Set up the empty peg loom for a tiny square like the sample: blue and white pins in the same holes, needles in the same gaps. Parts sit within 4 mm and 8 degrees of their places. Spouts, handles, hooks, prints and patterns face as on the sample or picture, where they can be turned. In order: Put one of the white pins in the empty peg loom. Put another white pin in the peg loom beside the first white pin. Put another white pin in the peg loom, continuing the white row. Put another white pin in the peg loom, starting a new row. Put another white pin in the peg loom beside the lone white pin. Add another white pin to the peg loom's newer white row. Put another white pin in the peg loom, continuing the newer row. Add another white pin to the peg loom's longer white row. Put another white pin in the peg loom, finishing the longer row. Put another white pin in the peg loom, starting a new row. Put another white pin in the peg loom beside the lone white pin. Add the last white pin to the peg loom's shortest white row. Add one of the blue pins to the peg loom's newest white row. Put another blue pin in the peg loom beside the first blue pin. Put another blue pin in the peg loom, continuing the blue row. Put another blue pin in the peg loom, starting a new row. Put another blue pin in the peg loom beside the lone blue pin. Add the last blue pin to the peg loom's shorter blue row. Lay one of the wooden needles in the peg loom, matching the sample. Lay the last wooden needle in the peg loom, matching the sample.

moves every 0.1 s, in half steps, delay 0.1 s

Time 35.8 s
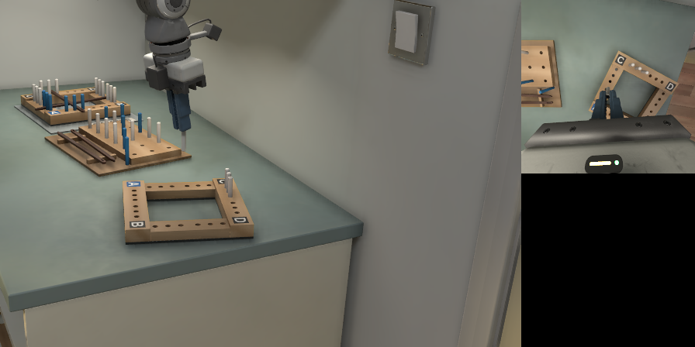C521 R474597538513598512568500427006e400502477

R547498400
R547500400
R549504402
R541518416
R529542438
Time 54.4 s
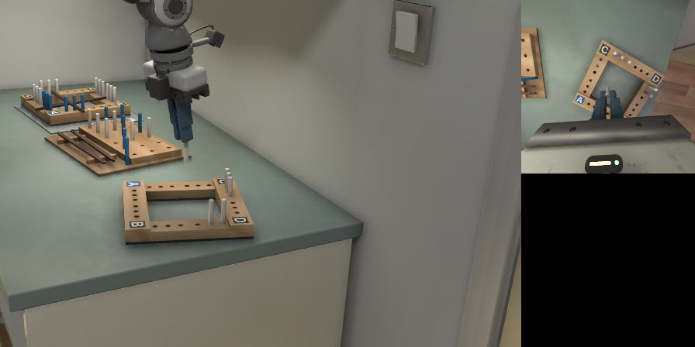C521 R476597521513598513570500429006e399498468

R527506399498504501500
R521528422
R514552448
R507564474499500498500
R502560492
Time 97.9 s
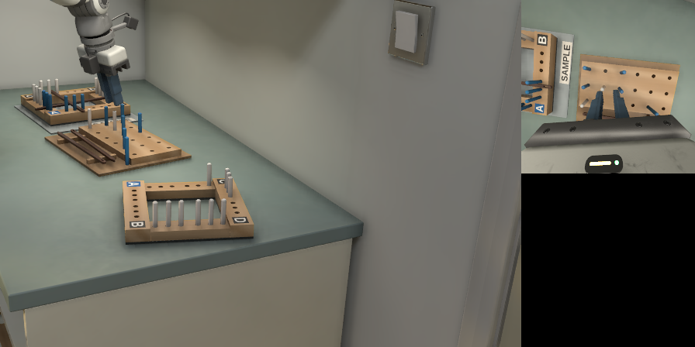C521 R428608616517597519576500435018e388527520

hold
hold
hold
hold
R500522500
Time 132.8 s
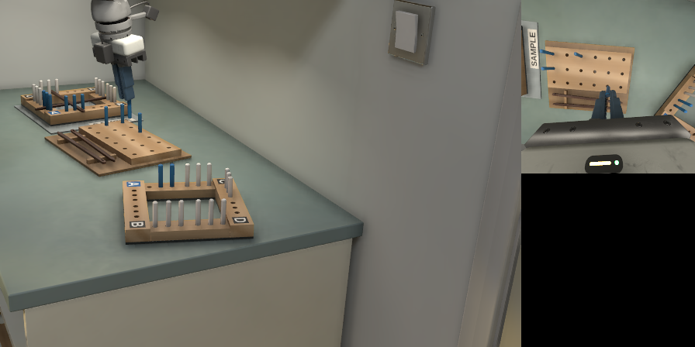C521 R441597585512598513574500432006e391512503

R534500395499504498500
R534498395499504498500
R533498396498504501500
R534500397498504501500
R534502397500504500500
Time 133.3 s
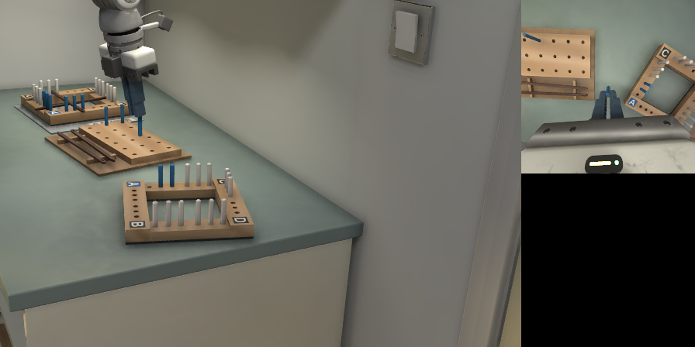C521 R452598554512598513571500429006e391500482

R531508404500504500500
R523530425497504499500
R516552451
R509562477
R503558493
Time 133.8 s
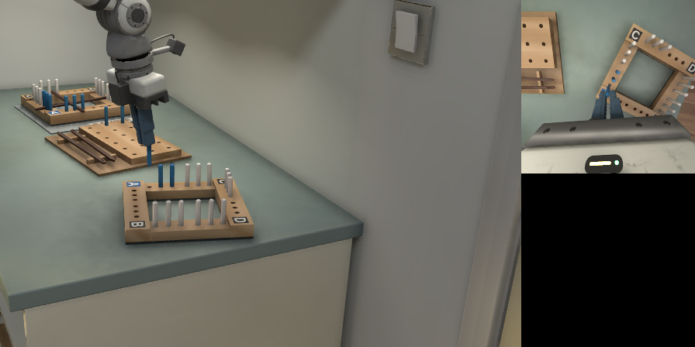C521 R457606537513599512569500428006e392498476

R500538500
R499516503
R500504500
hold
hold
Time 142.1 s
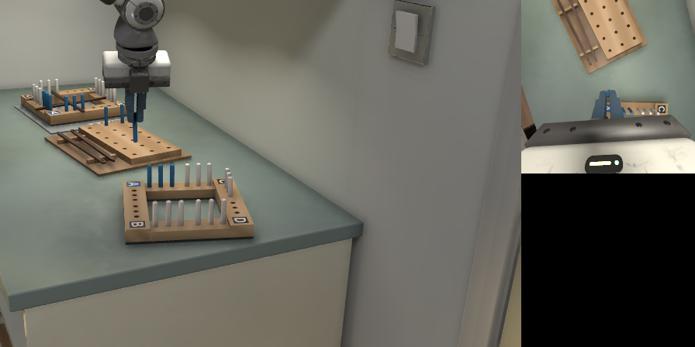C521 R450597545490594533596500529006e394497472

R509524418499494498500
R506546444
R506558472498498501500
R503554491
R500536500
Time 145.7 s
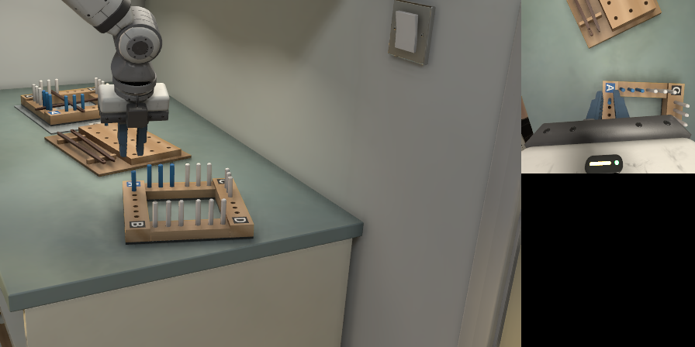C521 R450607536490594532595500530018e396498471

R466498603500510500500
R467500604502510499500
R466500603502510499500
R466500603500510500500
R466500603501510502500
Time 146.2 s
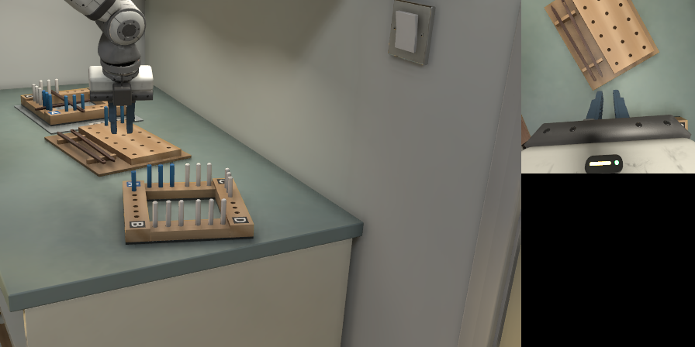C521 R441606564493594533598500521018e394501483

R468500602503510501500
R468498602502510499500
R468500602502510499500
R466500603501510502500
R468500602501510502500
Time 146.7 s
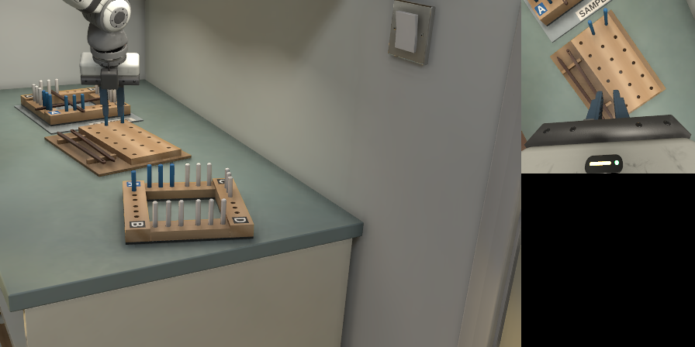C521 R432606592496594534599500512018e392509498

R468500602502510499500
R468500602502510499500
R471502595502508499500
R473506584502508499500
R480512558
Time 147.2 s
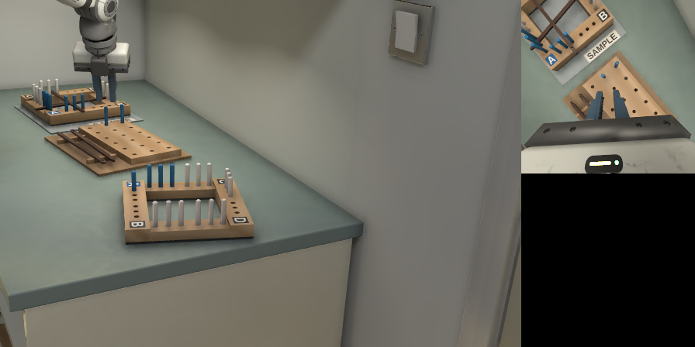C521 R423607619499594534600500503018e390523515

R488516534501504502500
R495510515501502502500
hold
hold
hold
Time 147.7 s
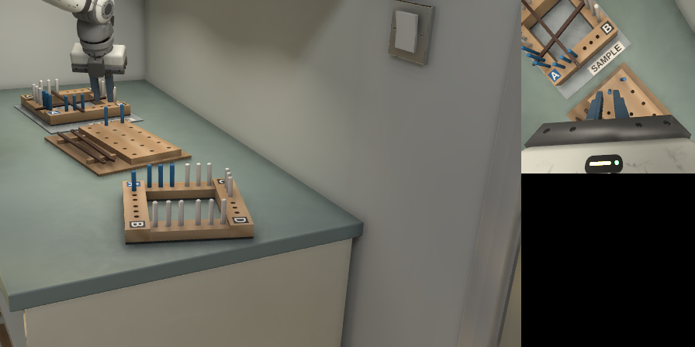C521 R420609626500594534600500500018e389530522

hold
hold
R500522500
R499542498
R499540498
R500520500
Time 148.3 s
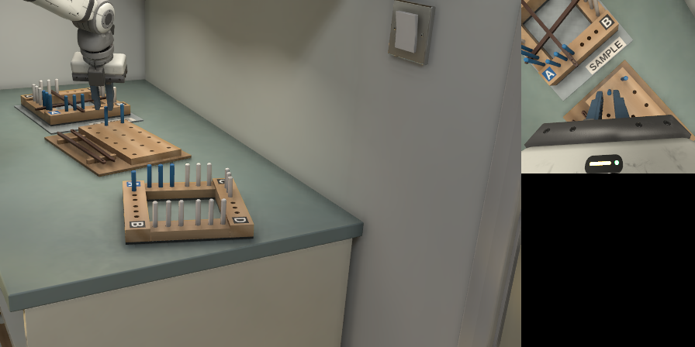C521 R420616625500594534600500500018e390532523

R500508500
hold
hold
R500498500500500500482
hold
hold
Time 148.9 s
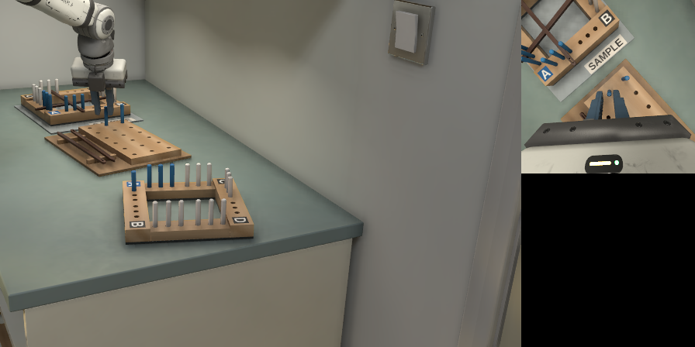C521 R421617626500594534600500500017e390532523

R499500498
R499496498
R499476498
R501452497
R502426489
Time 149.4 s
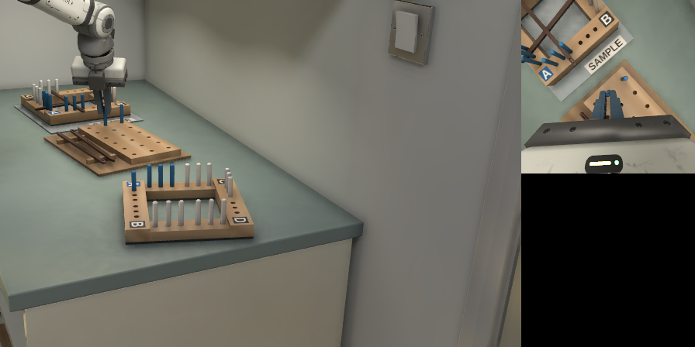C521 R421613625500594534600500500006e389530522

R508416476500498500500
R517430446500494500500
R525458417500492500500
R531480401500490500500
R531492394498490501500
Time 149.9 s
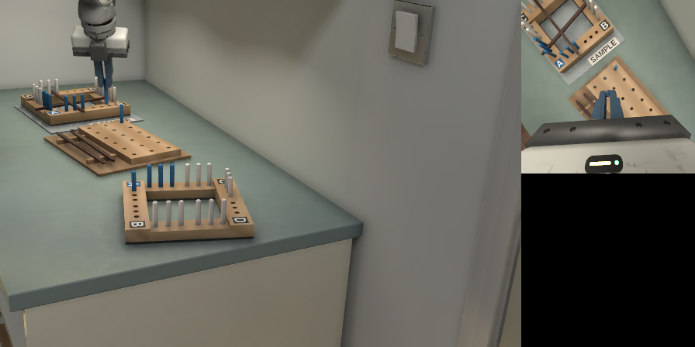C521 R424598614499594535600500504006e389519512

R533500393497490499500
R535500392499490498500
R535500392500490500500
R535500392498490501500
R533500393497490499500
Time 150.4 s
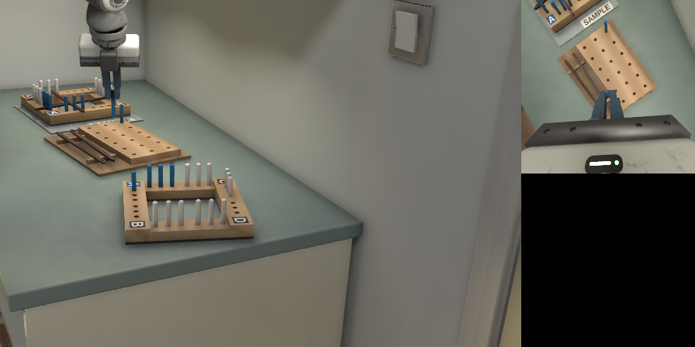C521 R435597582495594535599500515006e391503490

R532500391497490499500
R532500391498490501500
R535500392500490500500
R533500393500490500500
R533498393497490499500
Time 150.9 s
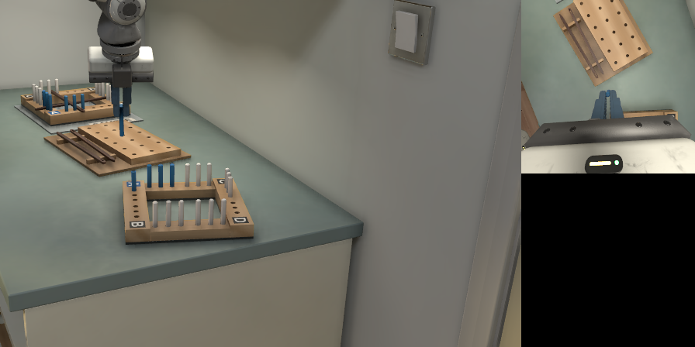C521 R444597552492594534597500524006e391497474

R535500392497490499500
R533506396498490501500
R527522413500492500500
R519544438
R510558467497498499500
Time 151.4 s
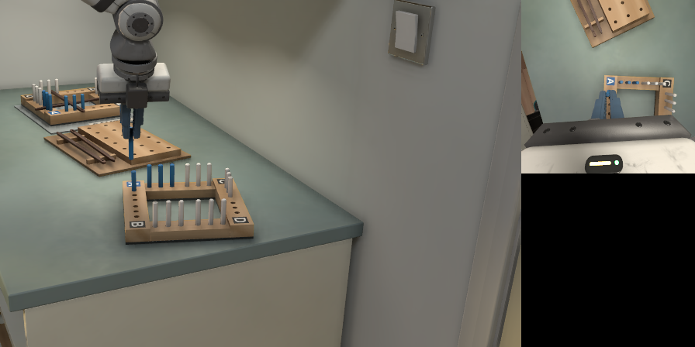C521 R452599528489594533595500532006e392495466

R505558490
R500540500
R500518500
R500504500
hold
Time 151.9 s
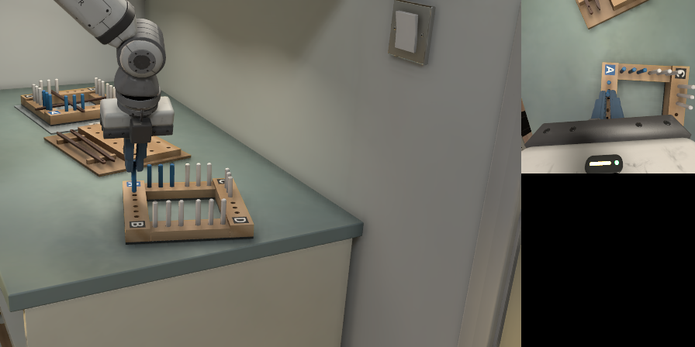C521 R453610523489594532595500533006e398498468

hold
hold
R498504501
R499508503
R499512503
R500514500
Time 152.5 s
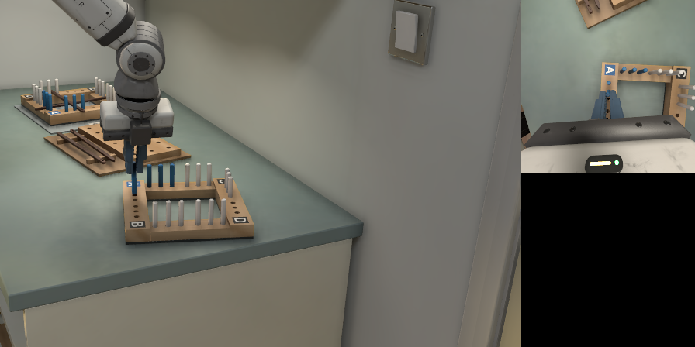C521 R454612524489594532595500532006e399498468

R500512500
hold
hold
R498500501
hold
R498508501
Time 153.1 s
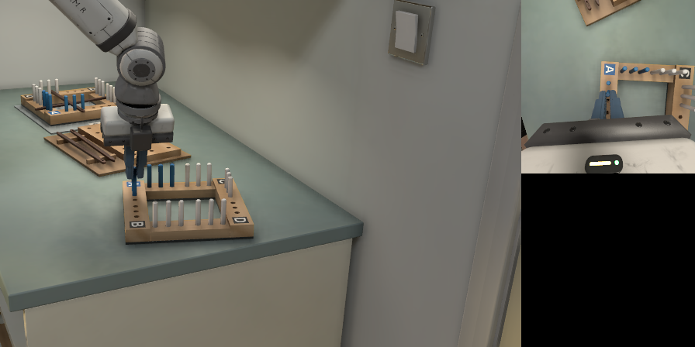C521 R454614524489594532595500532006e399499469

R500516500
R500524500
R498526501
R498520501
R498514501
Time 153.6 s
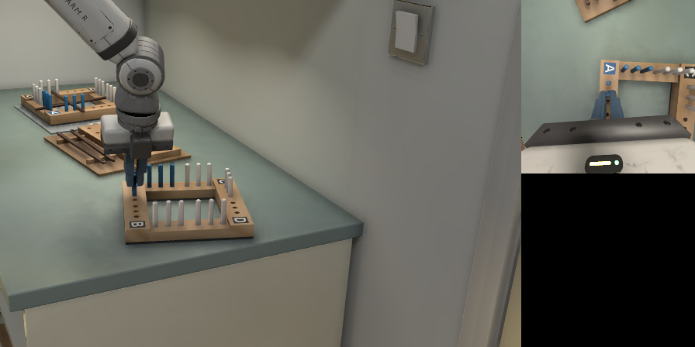C521 R454617524489594532595500532006e401500470

R498510501
R498504501500500500512
hold
hold
R501502502
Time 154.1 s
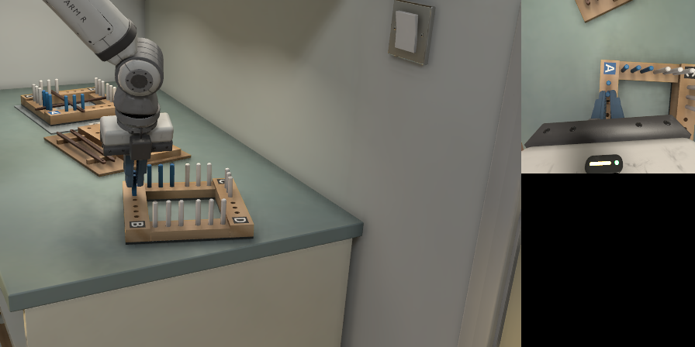C521 R453617524490594533595499532011e401500470

R500494500
R500470500
R499448503
R495448522500502500500
R490460547501506502500
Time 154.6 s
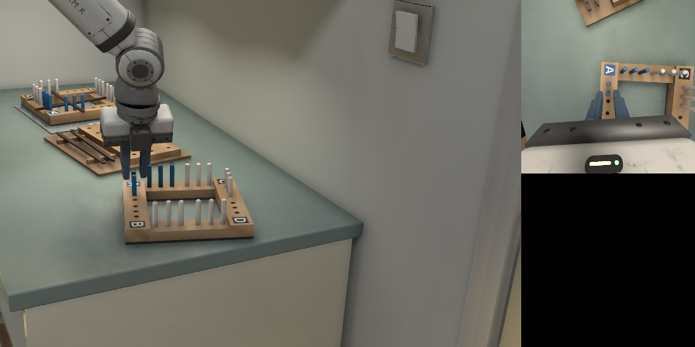C521 R453612524489594533595499532018e398498468

R484476575501510502500
R480488594503512501500
R476498603503512501500
R476500603503514501500
R477500605504514500500
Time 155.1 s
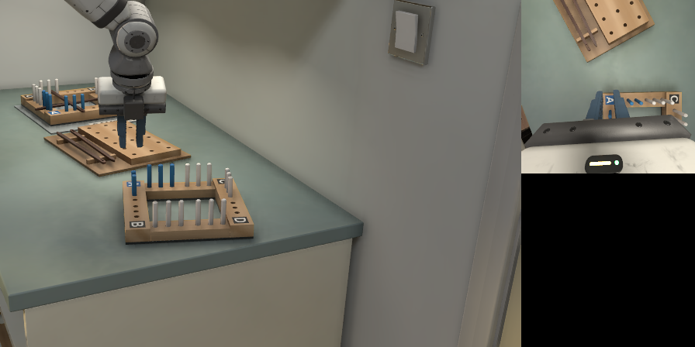C521 R448606547492594534597500523018e395500478

R476500603504514500500
R478500602504514500500
R476498603503514501500
R476498603503514501500
R478500602504512500500
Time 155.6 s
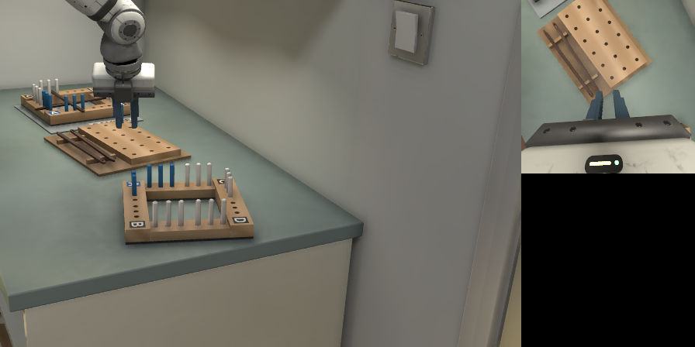C521 R442606573496593537599499511018e395504489

R478500602504512500500
R478500602503514501500
R477500601503514501500
R477498601504514500500
R478498602504514500500
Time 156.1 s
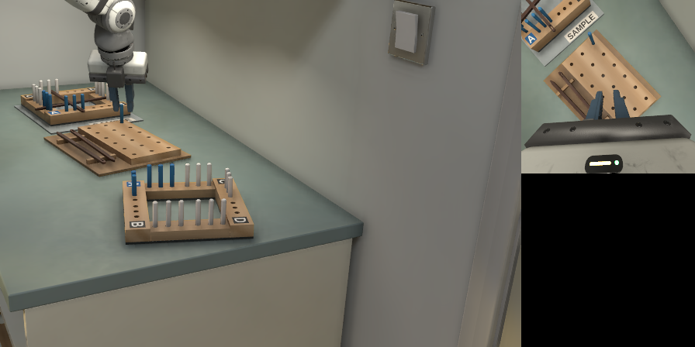C521 R435606604502592540600500497018e393517508

R477500601504514500500
R478504595504512500500
R481506584503510501500
R488512558503508501500
R493516533
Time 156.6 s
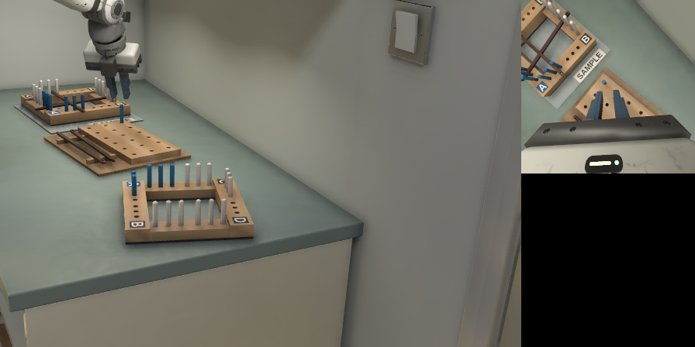C521 R429607627506591541599500486018e392530521

R498508511502502499500
R499504503
hold
hold
R499520498
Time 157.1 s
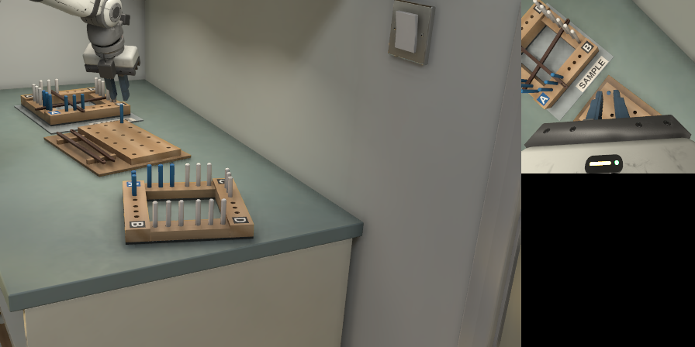C521 R428609632507591542599500484018e391534524

R497540499
R498538501
R500522500
hold
R500504500
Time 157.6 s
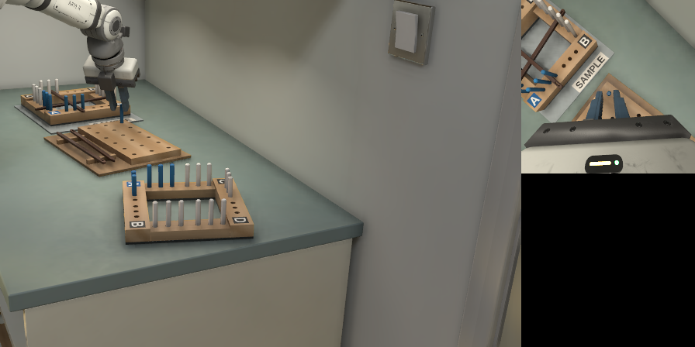C521 R428616632507591542599500484018e392536525

hold
R500500500500500500482
hold
hold
hold
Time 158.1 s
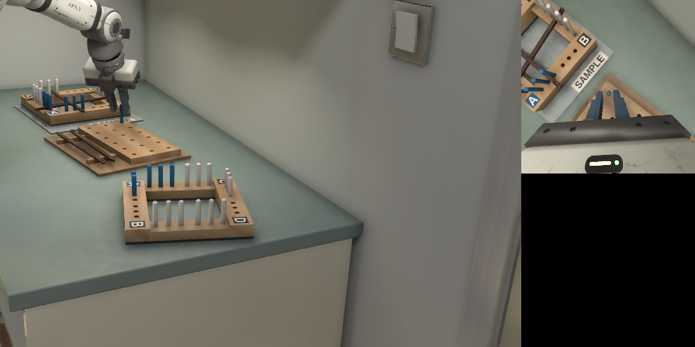C521 R428617632507591542599500484015e392536525

hold
hold
R499486498
R499466498
R500440496
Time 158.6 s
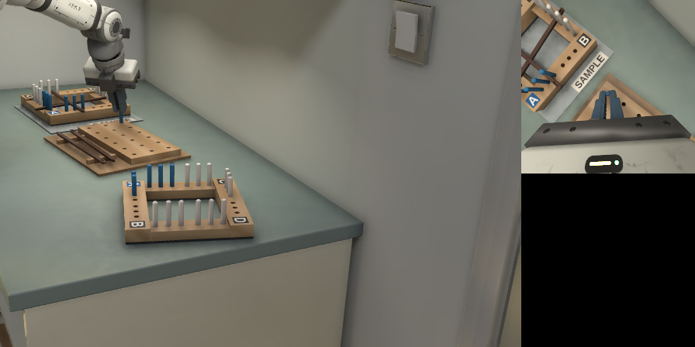C521 R428615632507591542599500484006e391535524

R503418486500498500500
R509420463500494500500
R516442433500490500500
R520468409498486501500
R522486398498484501500
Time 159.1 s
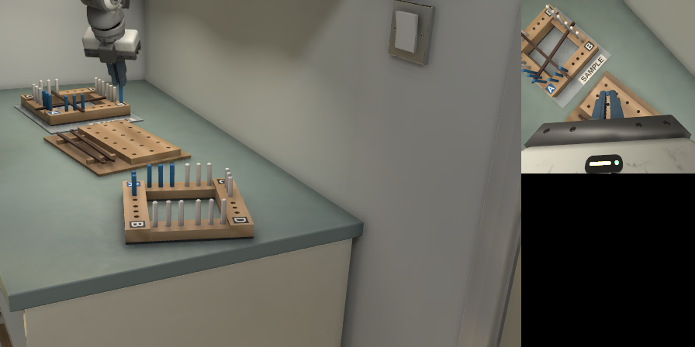C521 R430598624506590542599499488006e391524516

R524498394500484500500
R523500392500486500500
R523500392498486501500
R523500392498484501500
R525500391497484499500
